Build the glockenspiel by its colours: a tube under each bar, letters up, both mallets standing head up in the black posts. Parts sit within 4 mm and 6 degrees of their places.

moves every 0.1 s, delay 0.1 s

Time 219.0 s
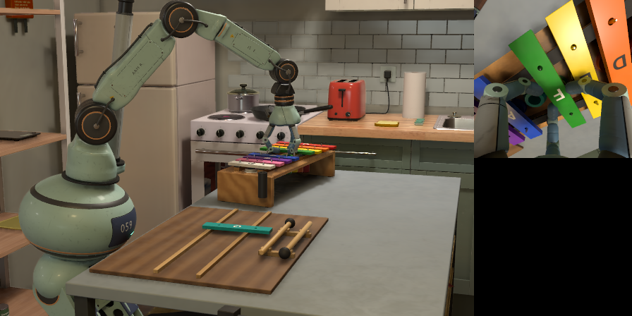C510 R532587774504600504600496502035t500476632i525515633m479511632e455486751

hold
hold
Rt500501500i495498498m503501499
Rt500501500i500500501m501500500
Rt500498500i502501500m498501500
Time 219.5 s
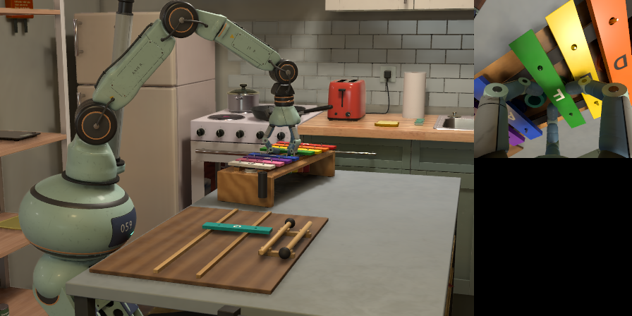C510 R532587774504600504600496502036t500475632i525515633m479511632e455486751

Rt500495500i503502501m496503500
Rt500495500i504502501
Rt500496500i503502502
Ri504502502
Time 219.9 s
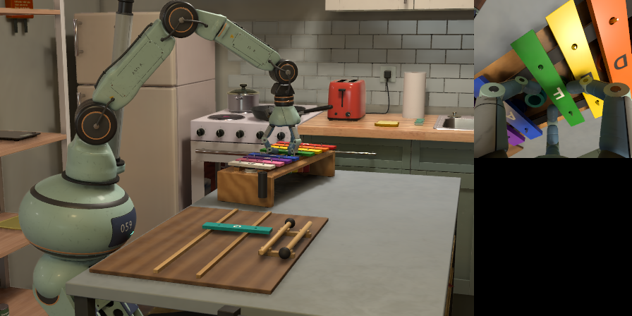C510 R532587774504600504600496502044t500470632i527516633m475514632e455486751

Ri504502502
R500495500t500496504i508504507m495503504
R500485500t500496504i509505508
R498477490500499500500t500496503
R494475474500498500500i498499498m498502501
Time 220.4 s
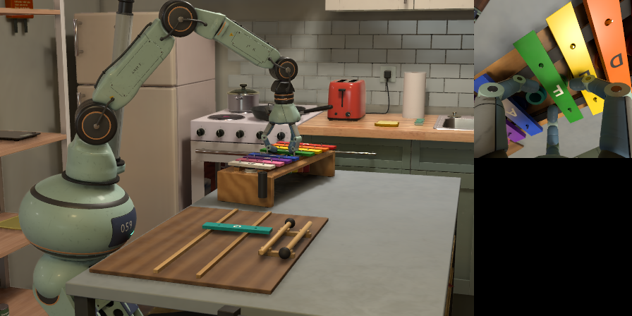C510 R532583774504600504600496502055t500466635i535520640m471516636e453484750

R490479459500498500500i495497495
R488488451500498501500
R488495448499498501500
R487499447499498500500
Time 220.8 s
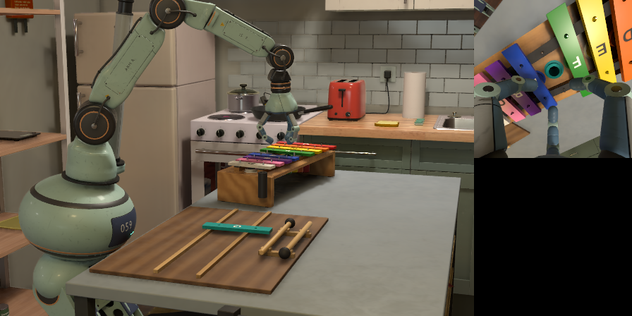C510 R527575756504600505600496505054t500465636i531518636m470517636e446479742

R487500447500498500500
R487502447500498501500
R487504448499498501500
R487505448499498500500
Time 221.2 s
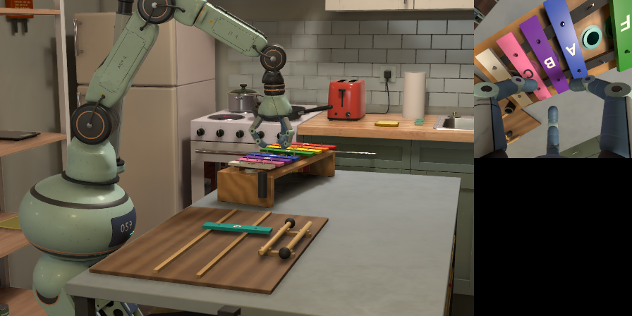C510 R521576733503600505600496508054t500465636i530518636m470517636e441476735

R487505448499498500500
R487506448499498500500
R487508447499497501500
R487508448
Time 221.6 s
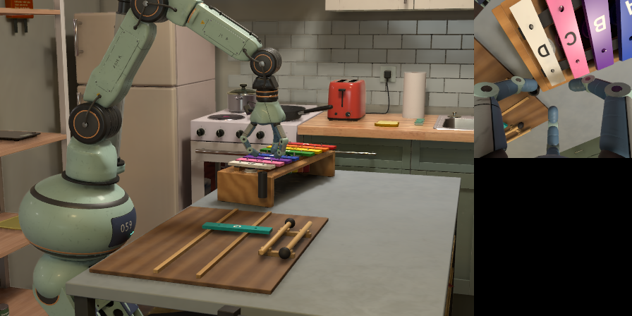C510 R516578710503600505599496512054t500465636i530518636m470517636e440477728

R488509448500498500500
R488509448500498500500
R487510448499498500500
R487511449499498500500
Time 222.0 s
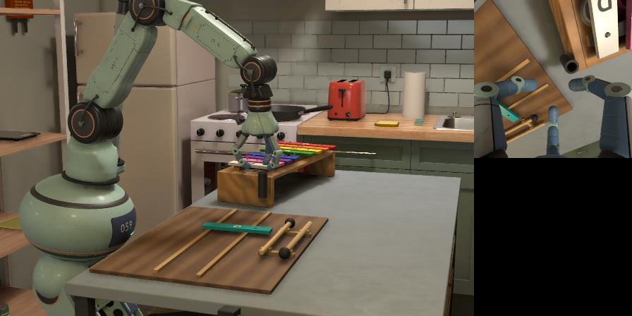C510 R510582688503600506599496515054t500465636i530518636m470517636e442479720

R487512448499498500500
R487513449499498501500
R487514449499498501500
R487515449499498500500
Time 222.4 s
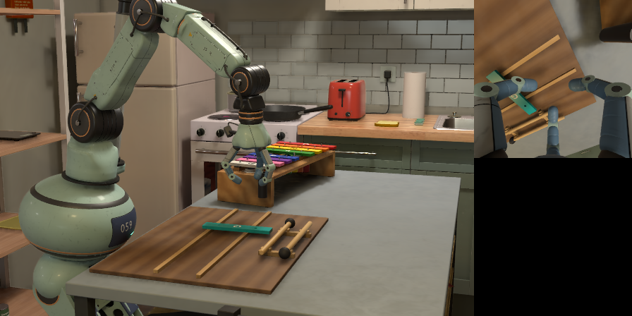C510 R504587666502600505598497518054t500465636i530518636m470517636e444485709

R487516450500498500500
R488519452500498500500
R490520459499498500500
R493519472
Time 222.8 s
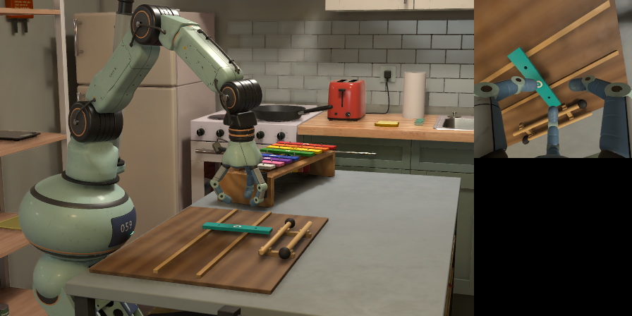C510 R499595644502600506598497521054t500465636i530518636m470517636e446494696

R496514485499499500500
R499507495
hold
hold
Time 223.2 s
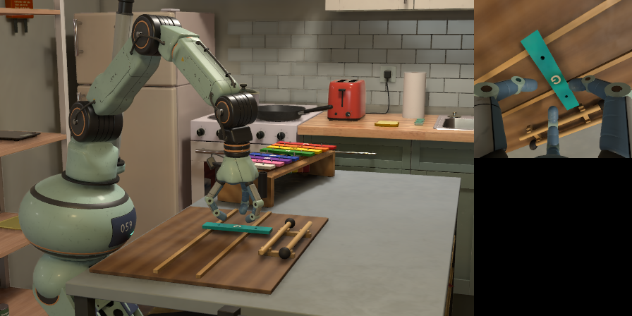C510 R497600639502600505597497523054t500465636i530518636m470517636e447497693

hold
hold
R501507501
R501514501499501500500
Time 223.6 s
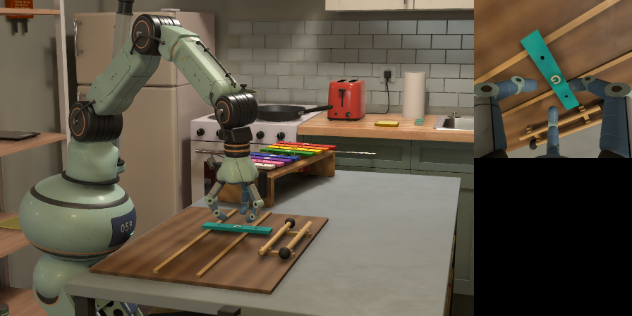C510 R497601639502600505597497523054t500465636i530518636m470517636e447497693

R501516501
R501513501
R500511501
R500510501
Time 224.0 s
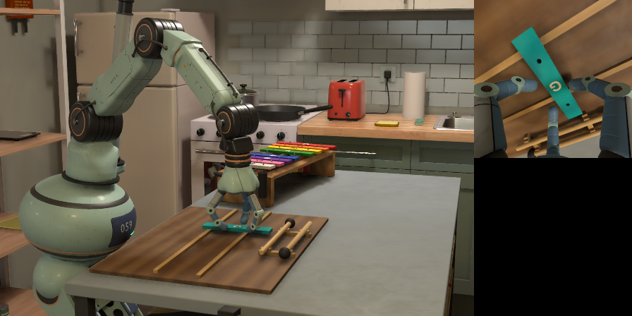C510 R498607639502600504598497522054t500465636i530518636m470517636e448499692

hold
R500502500
Rt500503498i495497496m505497496
Rt500505499i499499499m501499499
